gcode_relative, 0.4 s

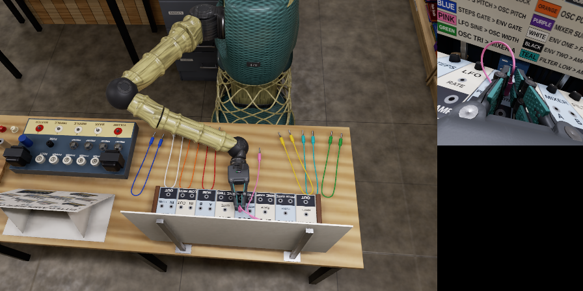R 835 -26 924, 99 9 -5, 9 -100 0, 12. Base. Camera 1233 19 2160, -46 -10 -88, -8 99 -7

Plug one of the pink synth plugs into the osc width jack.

G91 G1 X0.3 Y0.1 Z10.0 A0.2 B-0.7 C-0.1 S3.2
